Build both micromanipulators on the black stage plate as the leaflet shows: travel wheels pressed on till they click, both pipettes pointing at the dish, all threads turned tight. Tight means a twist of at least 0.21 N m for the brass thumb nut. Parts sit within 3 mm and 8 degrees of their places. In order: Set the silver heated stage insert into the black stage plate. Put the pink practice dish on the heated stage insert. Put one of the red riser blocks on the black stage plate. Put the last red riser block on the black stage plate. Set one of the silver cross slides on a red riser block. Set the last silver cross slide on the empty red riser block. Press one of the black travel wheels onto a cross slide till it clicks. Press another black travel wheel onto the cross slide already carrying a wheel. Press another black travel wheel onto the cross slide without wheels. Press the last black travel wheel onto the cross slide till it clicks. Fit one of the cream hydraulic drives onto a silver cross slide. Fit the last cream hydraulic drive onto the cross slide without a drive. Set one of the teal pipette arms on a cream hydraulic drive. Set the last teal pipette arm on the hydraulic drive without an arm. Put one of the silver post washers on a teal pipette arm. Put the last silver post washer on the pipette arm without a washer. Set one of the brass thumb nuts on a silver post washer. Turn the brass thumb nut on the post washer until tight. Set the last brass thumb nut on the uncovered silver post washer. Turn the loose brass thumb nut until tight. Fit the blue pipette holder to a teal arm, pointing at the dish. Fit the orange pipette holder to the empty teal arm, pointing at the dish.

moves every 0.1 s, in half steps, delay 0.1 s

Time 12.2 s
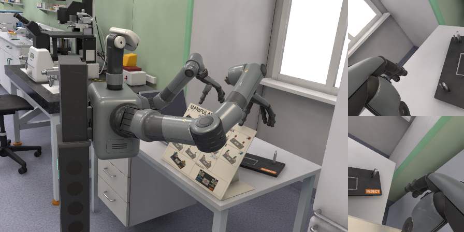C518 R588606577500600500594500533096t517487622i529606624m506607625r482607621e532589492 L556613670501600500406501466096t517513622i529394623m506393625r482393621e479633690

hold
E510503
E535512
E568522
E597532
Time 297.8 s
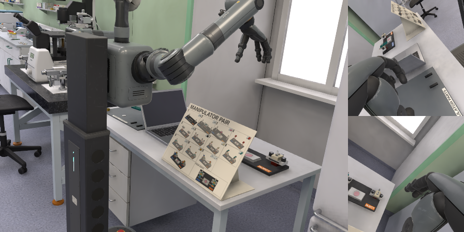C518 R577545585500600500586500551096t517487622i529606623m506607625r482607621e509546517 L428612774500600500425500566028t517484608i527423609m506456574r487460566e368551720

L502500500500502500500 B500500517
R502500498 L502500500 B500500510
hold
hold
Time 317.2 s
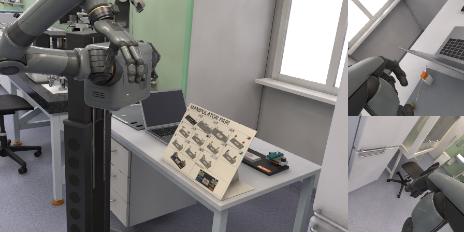C518 R470545475500600500582500442096t517487622i529606623m506607625r482607621e380546510 L462621777500600501403500474020t518479607i526429609m506456575r487460567e427604692

L406592511500494500500
L411596508500496500500
L420604503
L433608502
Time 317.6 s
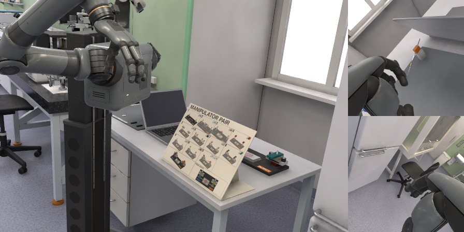C518 R470545475500600500582500442096t517487622i529606623m506607625r482607621e380546510 L442642779501600500404501471020t518479607i526429609m506456575r487460567e427605689

L449606501
L469590500
L486566499
L496534499
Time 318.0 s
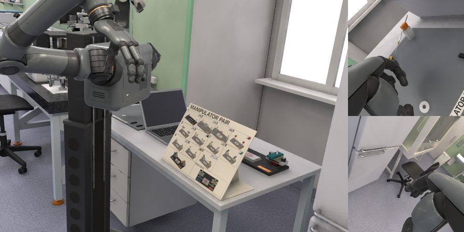C518 R470545475500600500582500442096t517487622i529606623m506607625r482607621e380546510 L432663779501600500404500471020t518479607i526429609m506456575r487460567e429606691

hold
hold
hold
hold
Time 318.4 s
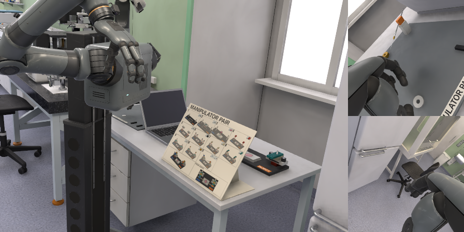C518 R470545475500600500582500442096t517487622i529606623m506607625r482607621e380546510 L432666779500600500404500471020t518479607i526429609m506456575r487460567e429606691

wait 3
L504514503
L504530503500498502500
L504540501
L502540500
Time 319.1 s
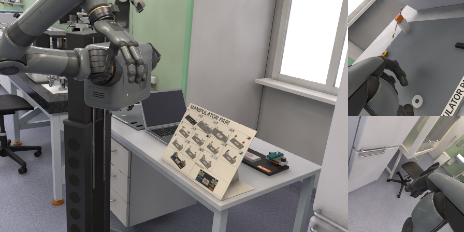C518 R470545475500600500582500442096t517487622i529606623m506607625r482607621e380546510 L432670779499600500405499470020t518479607i526429609m506456575r487460567e431607692

L500530500
L500518500
L500512500
hold
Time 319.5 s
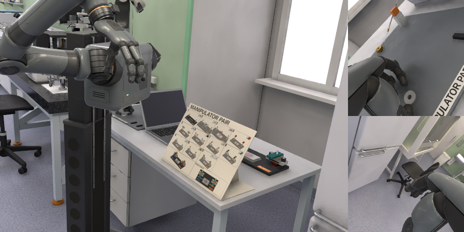C518 R470545475500600500582500442096t517487622i529606623m506607625r482607621e380546510 L433676779499600500405499470020t518479607i526429609m506456575r487460567e433607694

L500502500
Lt500498500i500503500
Lt500492500i499508500
Lt500489500i499512500
Lt500490500i500505500
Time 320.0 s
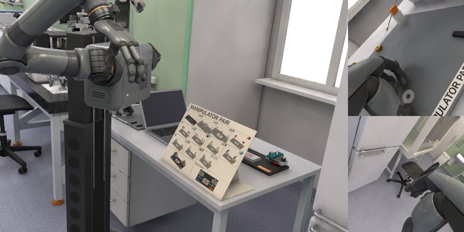C518 R470545475500600500582500442096t517487622i529606623m506607625r482607621e380546510 L433676779499600500405499470013t517474607i526434609m506456575r487460567e433607694

Li500505500
Lt500505499i500502499
L500502500t501504498i500505497m500500498r500500498
Lt501500498i500506497m500500497r500500497
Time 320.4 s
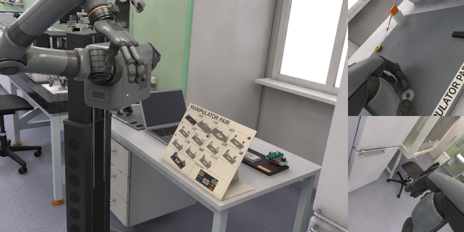C518 R470545475500600500582500442096t517487622i529606623m506607625r482607621e380546510 L433676779499600500405499470009t517473607i525440608m506456574r487460566e433607694

Lt501496499i500506498m500500497r500500497
Lm500500497r500500497
Lt500495498m500500497r500500497
Lt500496498i499507497m500500497r500500497
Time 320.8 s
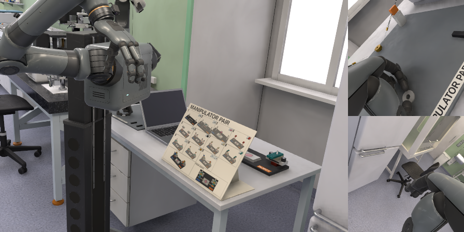C518 R470545475500600500582500442096t517487622i529606623m506607625r482607621e380546510 L432676779499600500405499470008t517472608i525440609m506456570r487460562e433607694

Lm500500497r500500497
L500498500m500500497
L502480500m500500497r500499498
L504454499
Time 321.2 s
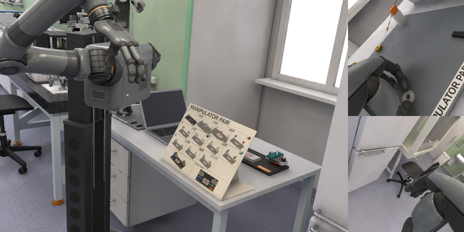C518 R470545475500600500582500442096t517487622i529606623m506607625r482607621e380546510 L433676779499600500405499470008t517472608i525440609m506456567r487460559e432608693

L515420497m500499498r500499498
L529396495e484502475
L548388493
L565390490m500500499r500498499
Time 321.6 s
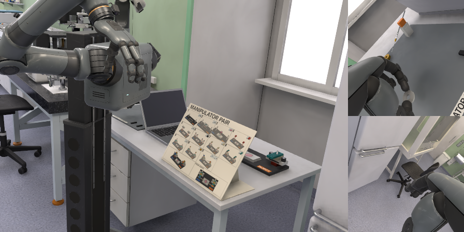C518 R470545475500600500582500442096t517487622i529606623m506607625r482607621e380546510 L437657779499600501405499470008t517472608i525440609m506455564r487459557e428608688

L580394487
L590400485
L597410482498502498500
L603418481
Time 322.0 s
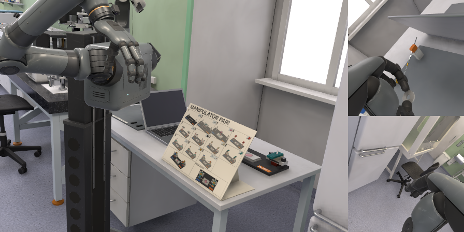C518 R470545475500600500582500442096t517487622i529606623m506607625r482607621e380546510 L454635776498600501405499470008t517472608i525440609m506455563r486457556e428608687

L610426480e521508520
L614434477e526510523
L617444471e528508526
L618450469e531506528
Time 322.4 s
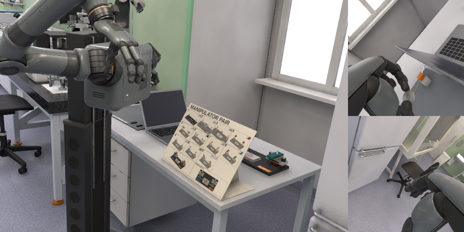C518 R470545475500600500582500442096t517487622i529606623m506607625r482607621e380546510 L478619771499600500405499470008t517472608i525440609m506455563r486457556e433609691

L620456466
L623460464
L622468460
L622476456
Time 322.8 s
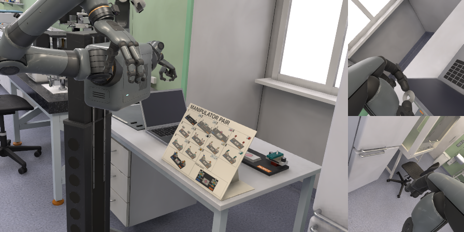C518 R470545475500600500582500442096t517487622i529606623m506607625r482607621e380546510 L508609762499600500405499470008t517472608i525440609m506455563r486457556e441610699

L621482450
L620488445
L619494441
L615500438e563508520
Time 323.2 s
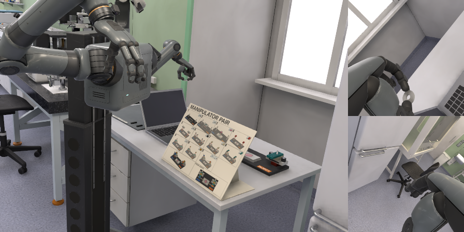C518 R470545475500600500582500442096t517487622i529606623m506607625r482607621e380546510 L535606751500600500405500470008t517472608i525440609m506455563r486457556e452610705

L613504432
L609510427
L604516422
L599522417
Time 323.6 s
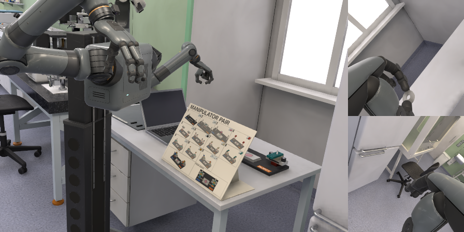C518 R470545475500600500582500442096t517487622i529606623m506607625r482607621e380546510 L559608735500600500404500470008t517472608i525440609m506455563r486457556e466612709

L592528412
L587534406
L579540403
L572546400
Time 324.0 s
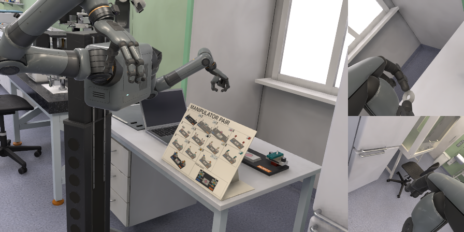C518 R470545475500600500582500442096t517487622i529606623m506607625r482607621e380546510 L578615715500600500404500470008t517472608i525440609m506455563r486457556e478613708

L562552398
L554560396
L546570399500500500500
L537580403
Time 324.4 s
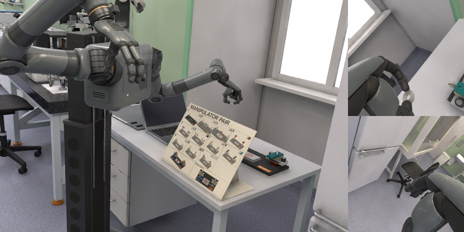C518 R470545475500600500582500442096t517487622i529606623m506607625r482607621e380546510 L590628693499600500404500470008t517472608i525440609m506455563r486457556e487617702

L524592417
L515598434
L506588458
L502570480e486510489
